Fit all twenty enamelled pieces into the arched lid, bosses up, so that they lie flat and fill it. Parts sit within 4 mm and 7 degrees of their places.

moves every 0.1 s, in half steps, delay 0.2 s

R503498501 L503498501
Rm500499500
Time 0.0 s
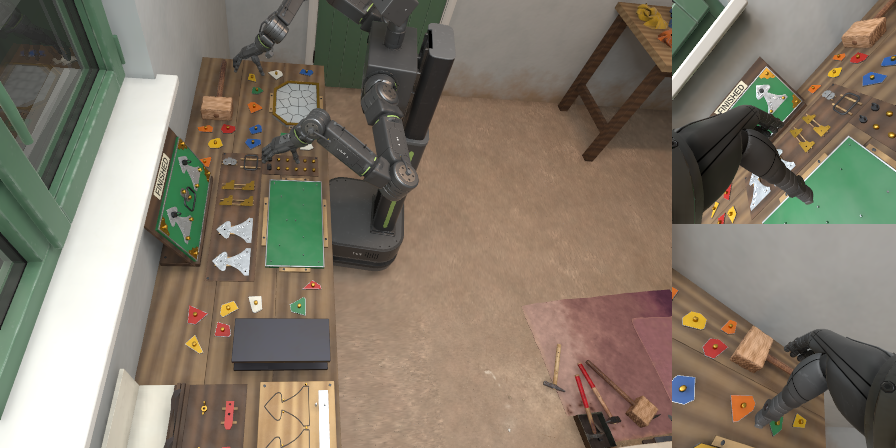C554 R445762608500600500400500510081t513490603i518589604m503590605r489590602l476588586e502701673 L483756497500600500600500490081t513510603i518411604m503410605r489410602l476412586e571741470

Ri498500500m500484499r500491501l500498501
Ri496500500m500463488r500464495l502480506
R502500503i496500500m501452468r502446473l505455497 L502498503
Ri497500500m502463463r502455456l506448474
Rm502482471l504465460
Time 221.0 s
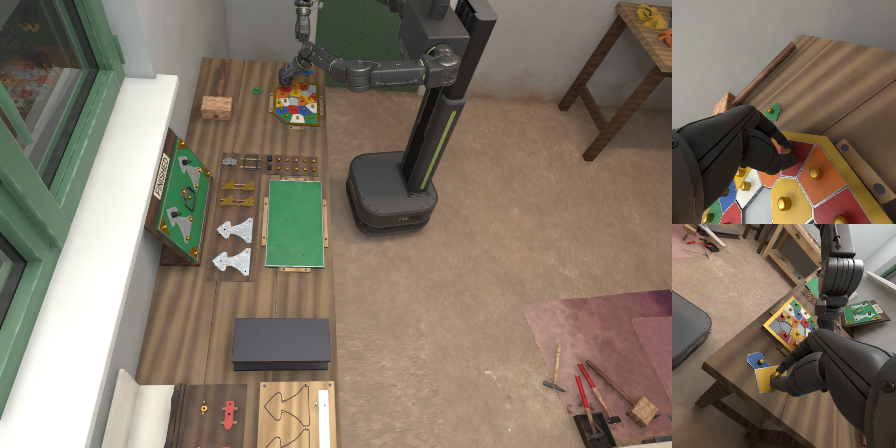C554 R494785696500600500508500400001t514530605i513549606m505538554r491536548l482534544e551741761 L476804647499600502600501509003t513472605i513451606m505462554r491465549l482465544e546741590

L503496498t500503500i500497500
L503484498t500504500i499495500m500500502r500500502l500501502
L508470493499500498500t500503500m500502504l501502503
Rt499508497i502490497 L525456480m500502504r500501505
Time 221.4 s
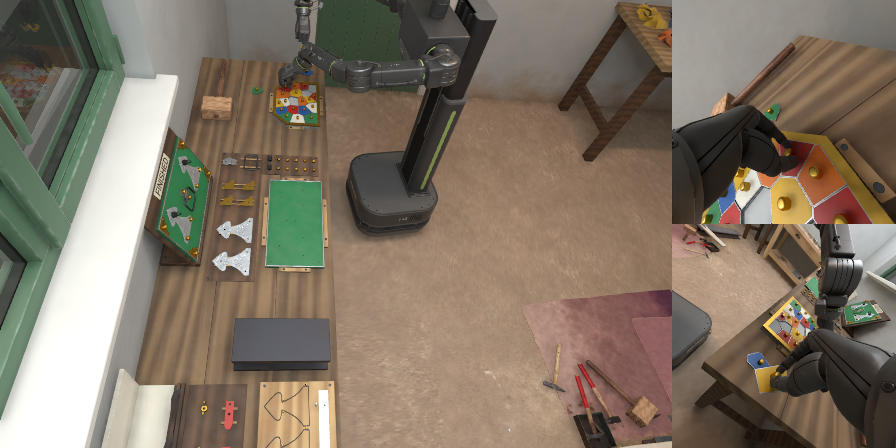C554 R494785697500600500508500400001t514530605i513549606m505538554r491536548l482534544e551741761 L476804647499600502600501508008t512475605i513448606m505462554r491465549l482466544e546741589

L549448461496504498500m500500502l501502503
L587456431496508498500m500500502r500501504l500500501e523460392
R502498496 L620466401497514499500m500500502r500500502l500500501e542462357
R504500488500498500500 L647476380499516498500m500500502r500500502l500500501e563462335
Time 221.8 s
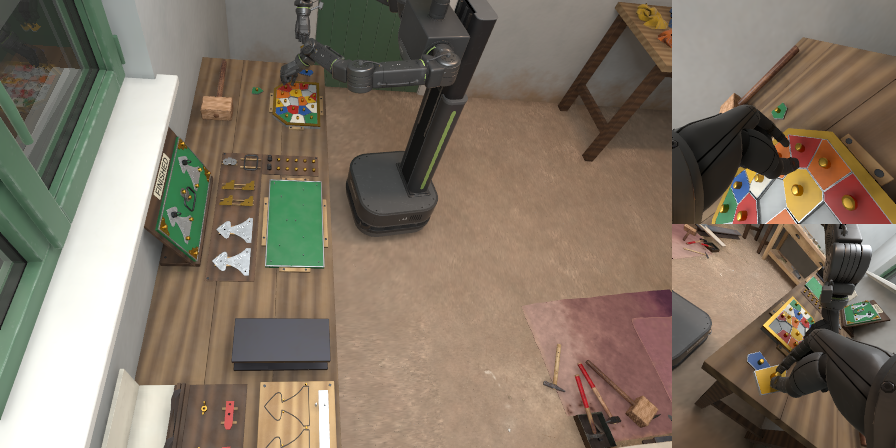C554 R494785697500600500508500400001t513529605i514548606m505538554r491536548l482534544e551741761 L482797643499600501600501506010t512477605i512445606m505463558r491466554l482468548e547737581

R509504473500494500500 L660482370499518498500m500500502
R520514436500482500500 L657484377499518498500m500500502l500500501
R530524395501470502500 L642488390499516498500
R541538348501458502500e431532421 L607490418501512497500m500500502l500499501
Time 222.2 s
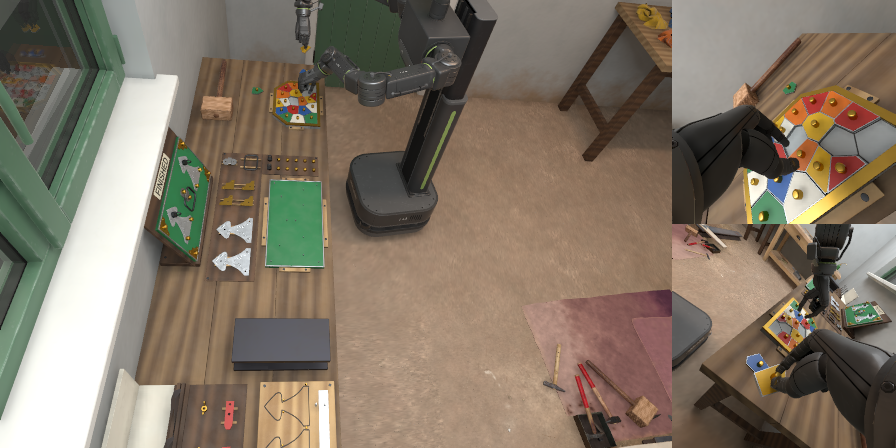C554 R495787691500600500513500401001t513529605i514548606m505538554r491536548l482534544e549742759 L507794622498600500600502496010t512477605i512445606m505464561r491466556l482468549e558732555

R548544321500450500500e416534392 L571494447500508496500
R550546317500448500500 L539498472
R546544334500452500500
R536542375498464501500
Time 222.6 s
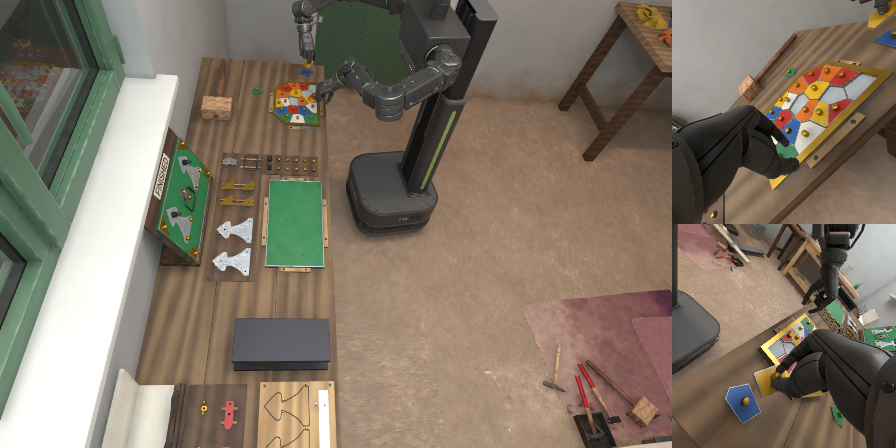C554 R501793669500600501535500406001t513529605i514548606m505538554r491536548l482534544e538747746 L517793614499600500600501492010t512477605i512445606m506464562r491466556l482467550e568731543

R526540419498476501500
R514534458
R508528483 L503498501
R504518495
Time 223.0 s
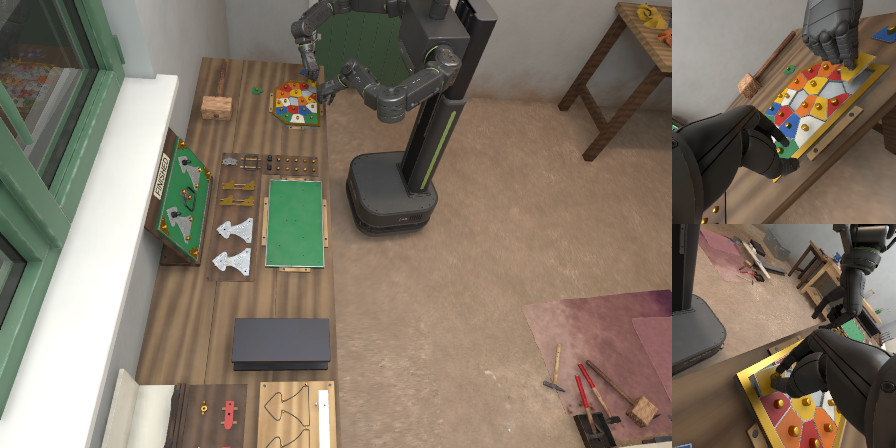C554 R505799652500600500550500413001t512529605i514548606m505538554r491536548l482534544e532752733 L518793613500600500600500492010t512477605i512445606m506464562r491466556l482467550e569730542

hold
hold
hold
hold
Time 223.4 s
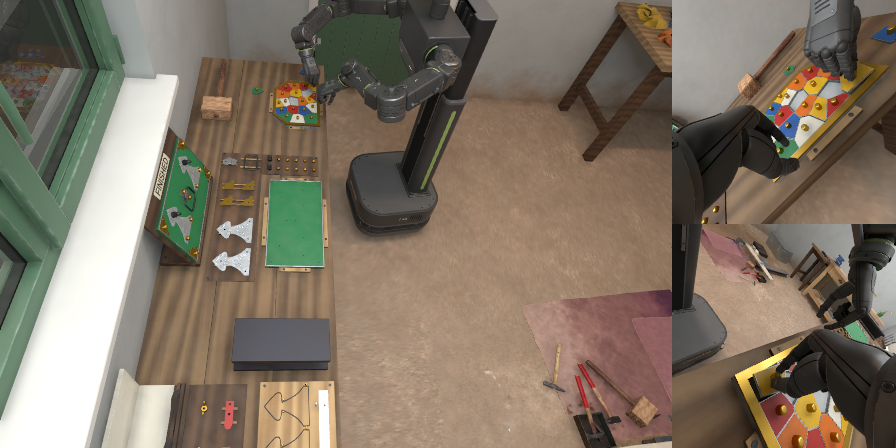C554 R506802652500600500550500414001t512529605i514548606m505538554r491536548l482534544e532753732 L518793613500600500600500492010t512477605i512445606m506464562r491466556l482467550e569730542

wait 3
R501498502 L501500502
Rt502509497
hold
hold
R501500502493484497500e497500490
R500500504486470492500e490490483
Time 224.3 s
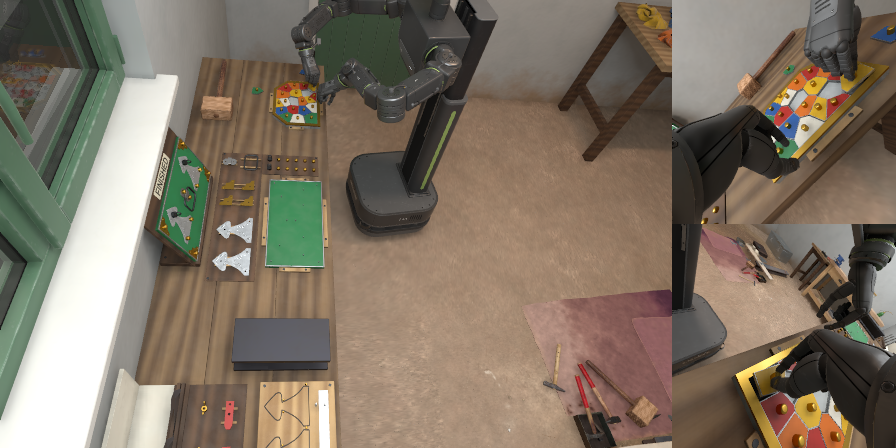C554 R505802652500600500550500414001t513530605i514548606m505538554r491536548l482534544e532753732 L518793613500600500600500492010t512477605i512445606m506464562r491466556l482467550e569730542

R499502503486470492500
R499502503e489486486
R500504500e492488491
R503506501e494488494
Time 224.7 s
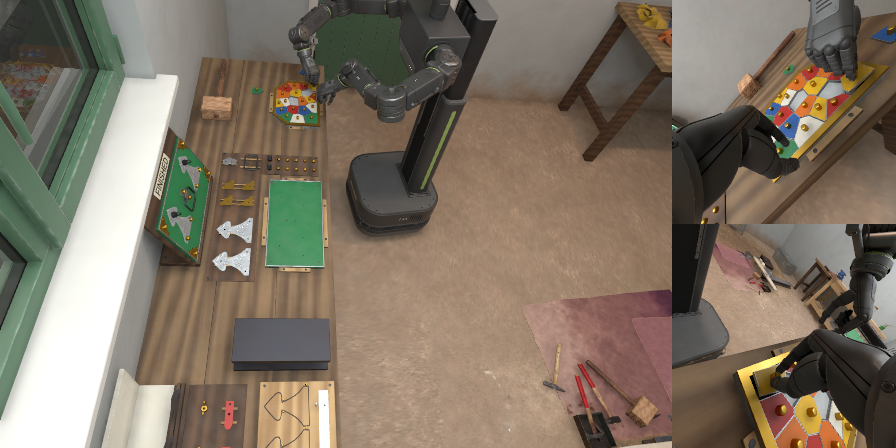C554 R505802652504600494561493421001t513530605i514548606m505538554r491536548l482534544e530752730 L518793613500600500600500492010t512477605i512445606m506464562r491466556l482467550e569730542

R504508502
R505506504
hold
hold
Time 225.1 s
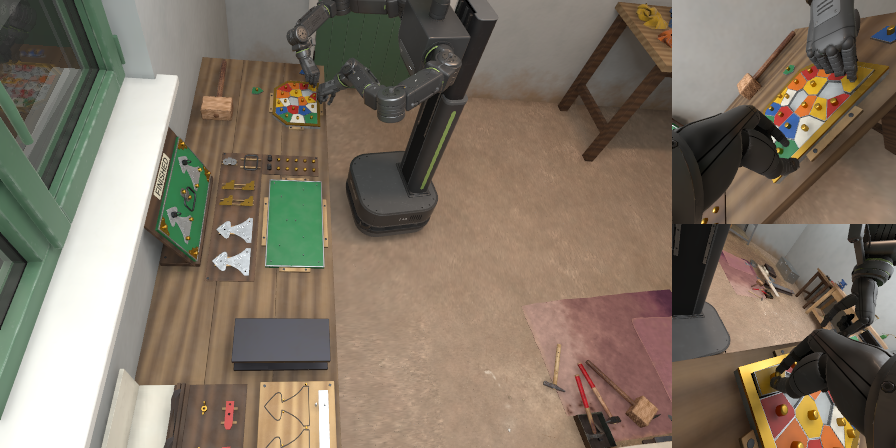C554 R505803652504600494562492422001t513529605i514548606m505538554r491536548l482534544e530750730 L518793613500600500600500492010t512477605i512445606m506464562r491466556l482467550e569730542

hold
hold
R503500501500498500500t500504499i500495498
R503502501499496498500t501500500i500499500
Rt500499500i500501500
